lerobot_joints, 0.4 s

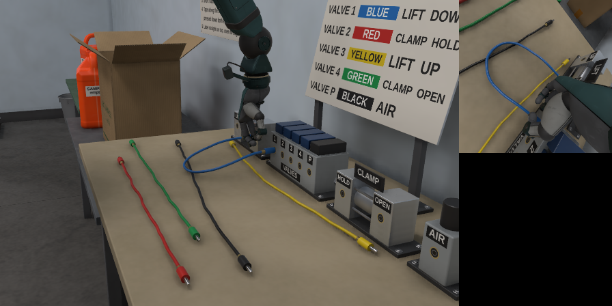R joints -10 88 58 30 -83, 620 65 64, 7 -59 -80, 0 80 -59, 13, tips 17 28 106, 17 67 108, 6 43 74. Torso joints 935. Base. Camera 187 -928 406, 32 89 -32, 94 -34 1
{"j1.pos": -9.8, "j2.pos": 87.8, "j3.pos": 58.4, "j4.pos": 30.4, "j5.pos": -82.8, "grip.pos": 13, "thumb_x.pos": 17.2, "thumb_y.pos": 27.5, "thumb_z.pos": 106.3, "index_x.pos": 17.3, "index_y.pos": 66.8, "index_z.pos": 107.8, "middle_x.pos": 5.8, "middle_y.pos": 43.4, "middle_z.pos": 73.9, "t1.pos": 935.1, "forward.pos": 0.0, "left.pos": 0.0, "turn_left.pos": 0.0}

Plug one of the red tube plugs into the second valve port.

{"j1.pos": -13.5, "j2.pos": 73.3, "j3.pos": 87.2, "j4.pos": 8.6, "j5.pos": -59.5, "grip.pos": 13, "thumb_x.pos": 17.1, "thumb_y.pos": 27.3, "thumb_z.pos": 106.1, "index_x.pos": 17.2, "index_y.pos": 66.3, "index_z.pos": 107.7, "middle_x.pos": 5.7, "middle_y.pos": 43.6, "middle_z.pos": 74.2, "t1.pos": 935.0, "forward.pos": 0.0, "left.pos": 0.0, "turn_left.pos": 0.0}
